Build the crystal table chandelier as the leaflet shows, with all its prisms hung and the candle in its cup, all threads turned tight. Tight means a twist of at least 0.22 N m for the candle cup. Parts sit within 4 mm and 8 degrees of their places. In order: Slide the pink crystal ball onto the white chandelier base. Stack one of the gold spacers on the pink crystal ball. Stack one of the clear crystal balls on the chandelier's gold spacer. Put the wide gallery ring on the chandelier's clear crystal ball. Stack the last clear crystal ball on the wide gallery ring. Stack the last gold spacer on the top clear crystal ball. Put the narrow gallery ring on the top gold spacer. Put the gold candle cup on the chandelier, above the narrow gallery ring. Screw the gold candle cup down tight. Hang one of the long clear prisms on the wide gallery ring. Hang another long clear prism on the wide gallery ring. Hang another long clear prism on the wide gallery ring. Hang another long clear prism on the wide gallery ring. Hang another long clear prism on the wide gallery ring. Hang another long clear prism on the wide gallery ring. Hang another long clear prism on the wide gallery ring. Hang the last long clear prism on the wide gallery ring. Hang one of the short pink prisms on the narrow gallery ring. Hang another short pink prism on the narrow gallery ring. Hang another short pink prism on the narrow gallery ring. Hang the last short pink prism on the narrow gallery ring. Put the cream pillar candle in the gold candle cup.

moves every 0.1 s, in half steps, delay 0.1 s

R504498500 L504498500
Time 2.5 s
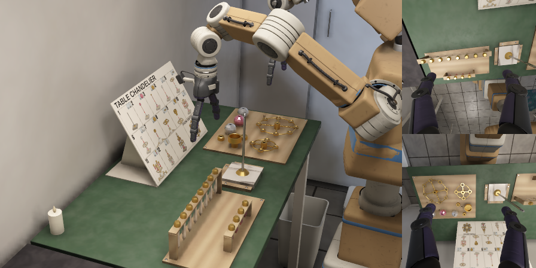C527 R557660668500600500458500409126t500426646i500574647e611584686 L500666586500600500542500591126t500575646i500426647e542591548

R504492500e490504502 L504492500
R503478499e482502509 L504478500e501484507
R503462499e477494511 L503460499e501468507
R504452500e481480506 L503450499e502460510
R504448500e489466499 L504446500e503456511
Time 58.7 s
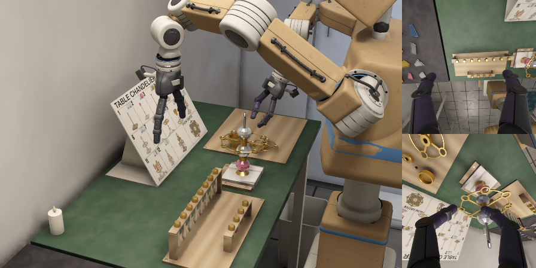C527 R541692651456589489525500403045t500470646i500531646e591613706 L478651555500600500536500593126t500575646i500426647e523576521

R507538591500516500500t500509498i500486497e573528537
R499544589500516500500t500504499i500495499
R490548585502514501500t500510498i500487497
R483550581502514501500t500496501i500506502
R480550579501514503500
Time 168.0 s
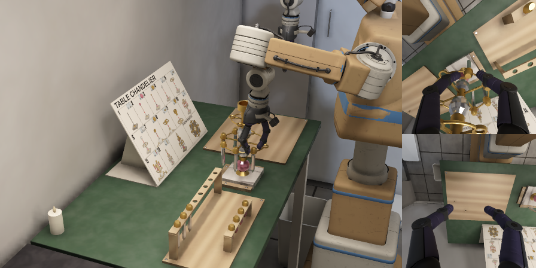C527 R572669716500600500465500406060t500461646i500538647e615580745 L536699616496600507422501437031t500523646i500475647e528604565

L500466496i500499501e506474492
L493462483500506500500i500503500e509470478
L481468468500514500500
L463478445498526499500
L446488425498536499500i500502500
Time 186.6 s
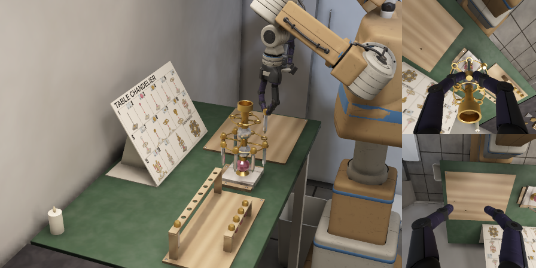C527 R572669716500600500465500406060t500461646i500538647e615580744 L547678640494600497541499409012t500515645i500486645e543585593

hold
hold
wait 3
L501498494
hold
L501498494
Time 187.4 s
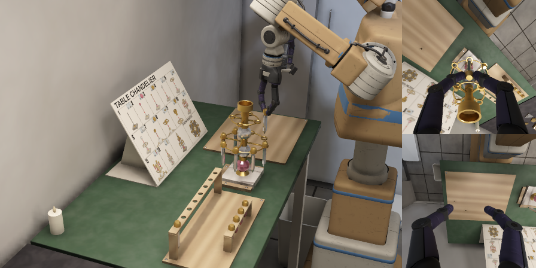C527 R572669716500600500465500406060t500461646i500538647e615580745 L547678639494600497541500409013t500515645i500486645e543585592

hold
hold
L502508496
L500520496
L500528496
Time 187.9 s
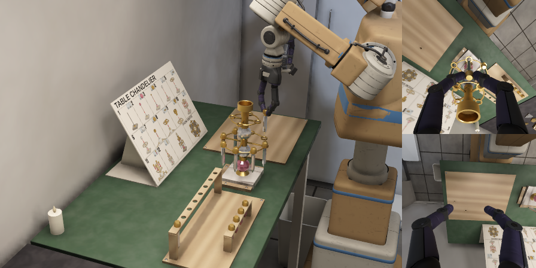C527 R572669716500600500465500406060t500461646i500538647e615580745 L547679639494600497541500409013t500515645i500486645e543585592

L501530498
L503540499
L502550496
L502554496
L502550496
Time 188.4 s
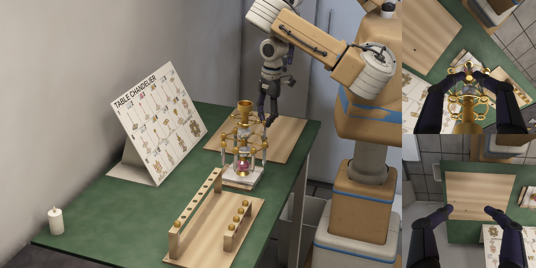C527 R572669716500600500465500406060t500461646i500538647e615580744 L546691639494600497541500409013t500515645i500486645e539595596

L502538496
L501524498t500493497i500510496
L501510498t500498499i500503499
Lt500501500i500499500
Lt500503500i500497500
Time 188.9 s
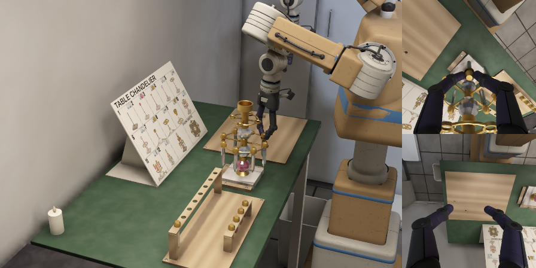C527 R572669716500600500465500406060t500461646i500538647e615580745 L546699639494600497541500409014t500516645i500485646e538599598

Lt500504500i500496500
hold
Lt500503500i500496500
Li500497501
Li500497501
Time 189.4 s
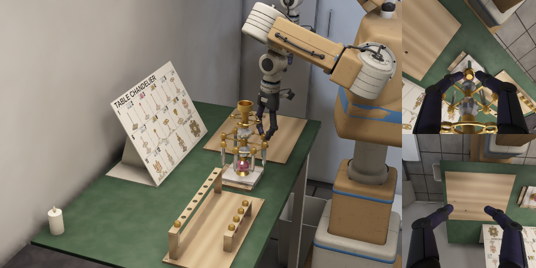C527 R572669716500600500465500406060t500461646i500538647e615580745 L546699639494600497541500409025t500521645i500480646e538599598

Lt500501501
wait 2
L502482496
L504462497
L509438500e513456491
L514422498e520444488
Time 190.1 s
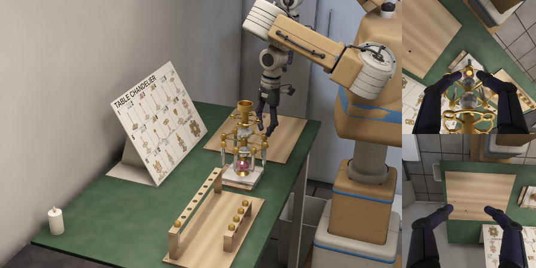C527 R572669716500600500465500406060t500461646i500538647e615580744 L547694639494600497541500409027t500522646i500479647e539597597

L519416485
L524422465498496499500
L526438437498492499500
L519458411500490500500
L498480398501486498500
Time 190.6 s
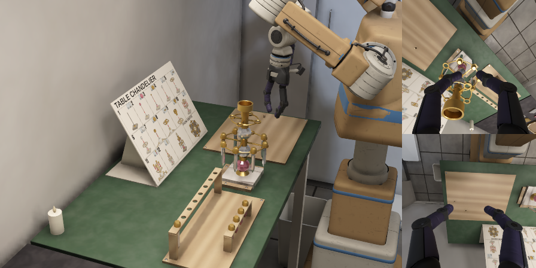C527 R572669716500600500465500406060t500461646i500538647e615580744 L552675630493600497544500410027t500522646i500479647e542583588

L475498400498484499500e480498407
L453512407498484499500e482512412
L441522414498484499500e479524413
L436528418498484499500e483532419
L434528419498484499500
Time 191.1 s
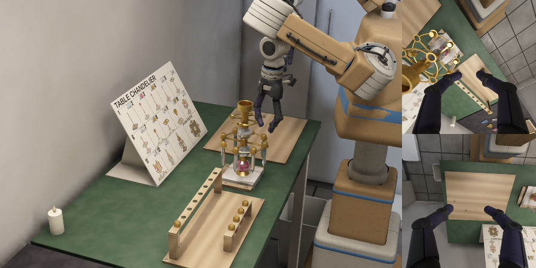C527 R572669716500600500465500406060t500461646i500538647e615580745 L540678604495600497557500418027t500522646i500479647e536585558

L434526419499484502500
L434526419499482502500
L435526420499482502500
L436526423499484502500
L435526422499484502500e509526451
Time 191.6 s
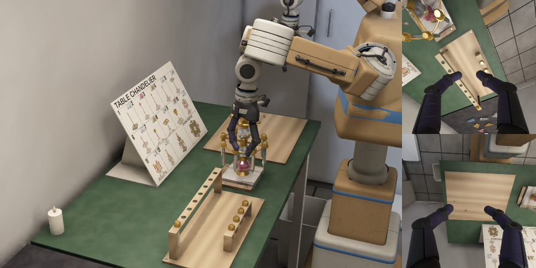C527 R572669716500600500465500406060t500461646i500538647e615580745 L524685584496600496569500427027t500522646i500479647e536593541

L435526422499484502500
L433526421499484502500
L433526421498484504500
L433526421498484504500
L435524424499484502500
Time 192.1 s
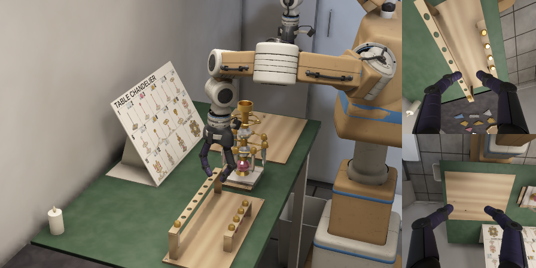C527 R572669716500600500465500406060t500461646i500538647e615580745 L504694561497600495579499439027t500522646i500479647e539603527

L434524423499484502500
L434524426498484504500
L437522430498484504500e484536514
L440522433499486502500
L456516450499490502500
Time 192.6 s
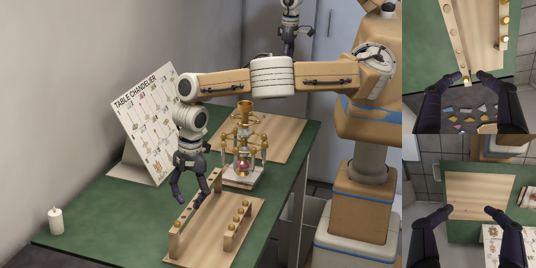C527 R572669716500600500465500406060t500461646i500538647e615580745 L487701540498600494587499452027t500522646i500479647e536611529

L471508469498492504500
L488500489
hold
hold
hold
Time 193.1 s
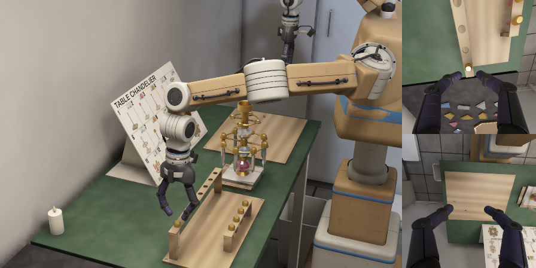C527 R572669716500600500465500406060t500461646i500538647e615580745 L483703535497600493589500455027t500522646i500479647e535613531

hold
hold
hold
L505496507
hold
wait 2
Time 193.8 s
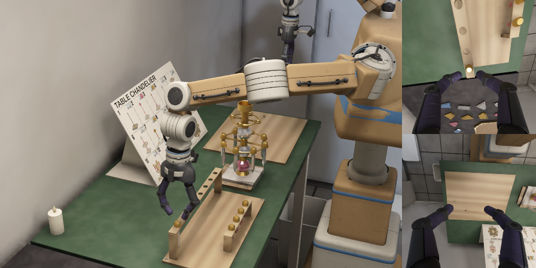C527 R572669716501600500465500406060t500461646i500538647e615580745 L483703536497600493589500455027t500522646i500479647e535612531

L504512502
L503528499e493528505
L503532499e493534505
L504528500
L504516502502500501500
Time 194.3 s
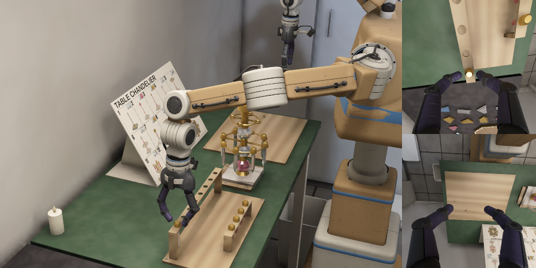C527 R572669716501600500465500406060t500461646i500538647e615580745 L483710536497600493589500455027t500522646i500479647e534618532

hold
hold
Lt500494500i500505500
hold
Lt500494500i500505500
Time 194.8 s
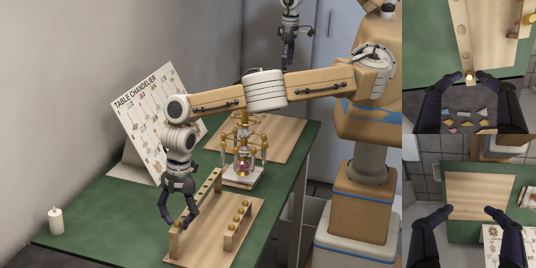C527 R572669716500600500465500406060t500461646i500538647e615580745 L483711536497600494589500455020t500518646i500482647e534618531

Lt500499500i500505500
Li500505500
Lt500493497i500508497
L504494502t500492497
L504480500t500491497i500507497
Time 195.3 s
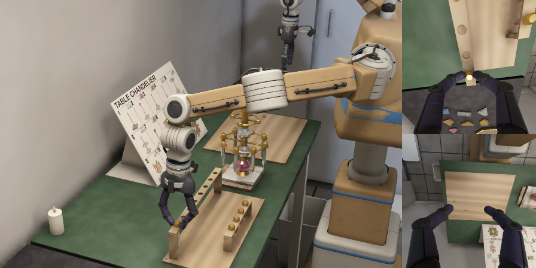C527 R572669716501600500465500406060t500461646i500538647e615580744 L482710536497600494589500455014t500516646i500486646e534618531

L504460500i500508497
L504432502i500510496
L504410502t500492497i500512495
L505398503t500491497i500513495
L507398504t500490496i500514494e504444513
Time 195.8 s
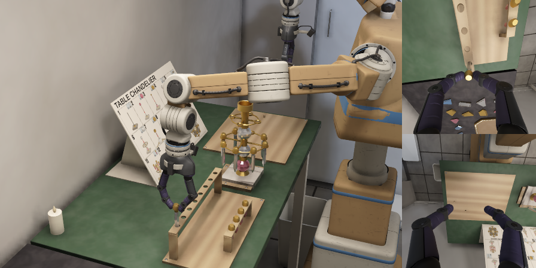C527 R572669716501600500465500406060t500461646i500538647e615580745 L482692536496600495589501455013t500514646i500485646e536609530

L519414516498502499500t500489496i500516494e510446507
L535436533498506499500e514454498
L555458555498508499500t500488495i500518492e522458489
L574474571501510498500t500487495i500520492e521466486
L582480578501512498500i500521491e518472491
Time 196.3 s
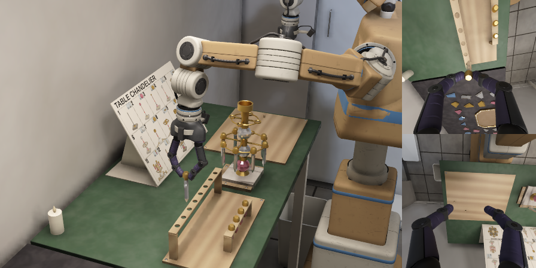C527 R572669716501600500465500406060t500461646i500538647e615580745 L491678545496600494587501450012t500514646i500485646e540599528

L581482579501512498500t500486494i500522490e513472502
L582482582501512498500t500485493i500523489e505474512
L582482582501514498500t500484493i500524489e502466521
L582482582501514498500t500483493i500525488e501464530
L580482581502512496500t500482492i500526487e495470536
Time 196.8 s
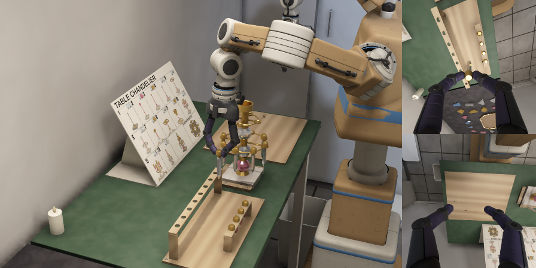C527 R572669716501600500465500406060t500461646i500538647e615580744 L513673568495600494580501439012t500514646i500486646e544588529

L580482581502512496500i500527486e492474543
L581482584502514496500e491472554
L578484589501514498500e489472566
L572488595503514499500e489472580
L564492598504514497500i500526487
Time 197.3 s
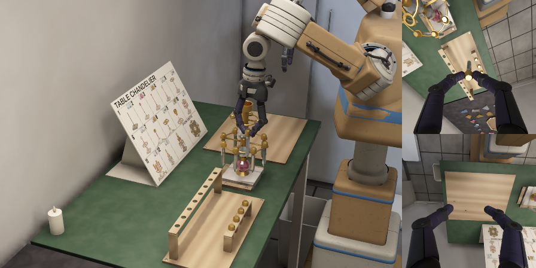C527 R572669716501600500465500406060t500461646i500538647e615580744 L531669588494600494573500431011t500514646i500486646e543582540

L559494600502512496500t500483492
L559496604502514496500
L555496602501514498500
L554496602503514499500
L552498601503514499500
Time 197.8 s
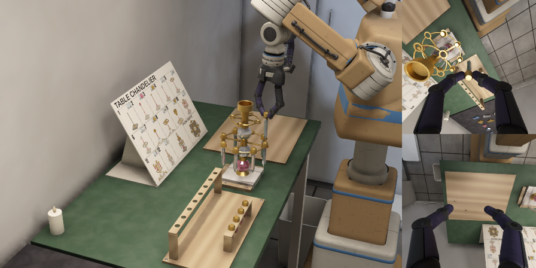C527 R572669716501600500465500406060t500461646i500538647e615580744 L546668615494600494564499423012t500514646i500486646e542577566

L547498601503514499500
L539502599503512499500
L510512590503510499500
L476524578503508499500
L442534556e505530547
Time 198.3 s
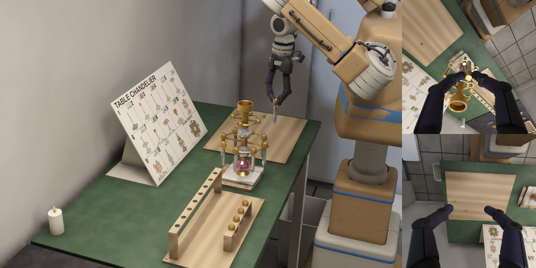C527 R572669717500600500465500406060t500461646i500538647e615580744 L552671643495600496554499416012t500514646i500486646e548580596

L424536535
L432528519
L453518509
L477508502501498503500
hold
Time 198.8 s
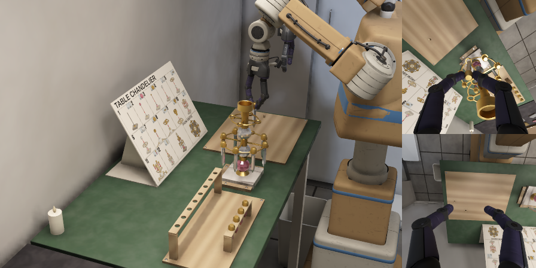C527 R572669716500600500465500406060t500461646i500538647e615580744 L538678650495600496554499416012t500514646i500486646e547586601

hold
hold
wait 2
L500498496
L499498493
hold
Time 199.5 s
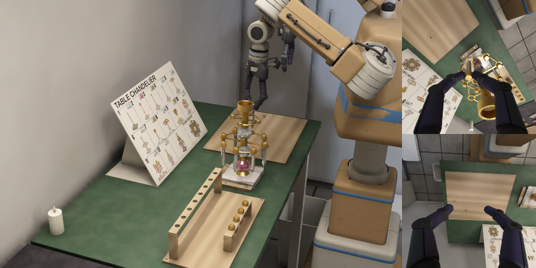C527 R572669716500600500465500406060t500461646i500538647e615580744 L537678649494600496555500416012t500514646i500486646e547586601

L501498494
hold
hold
L502508496503500499500
L503520495504500500500
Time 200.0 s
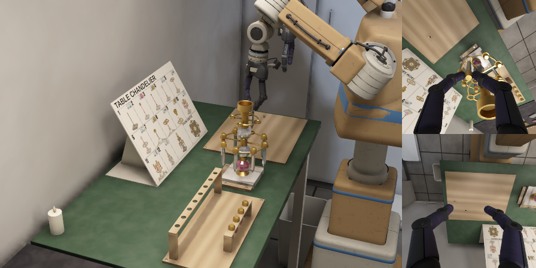C527 R572669716500600500465500406060t500461646i500538647e615580744 L537679649494600496555500416012t500514646i500486646e546587600

L503526495
L503528495
L502538496
L502550496
L502554496
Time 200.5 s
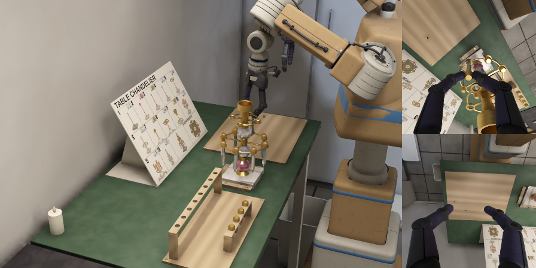C527 R572669716500600500465500406060t500461646i500538647e615580745 L537687648494600498555501416012t500514646i500486646e543591600

L502552496
L501538498
L501522498t500487495i500520491e492528503
L502510496t500496498i500507497
Lt500501500i500499500
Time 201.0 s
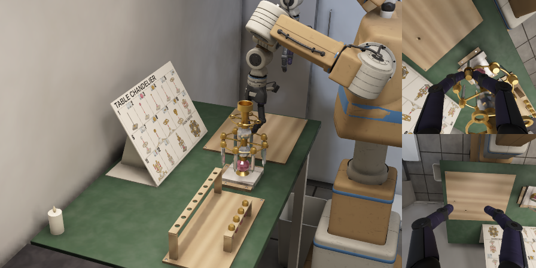C527 R572669716500600500465500406060t500461646i500538647e615580744 L537699649494600498555501416012t500514646i500486646e541601603

Lt500503500i500497500
Lt500505500i500495500
Lt500507500i500493500
Li500495500
Lt500503500i500498500
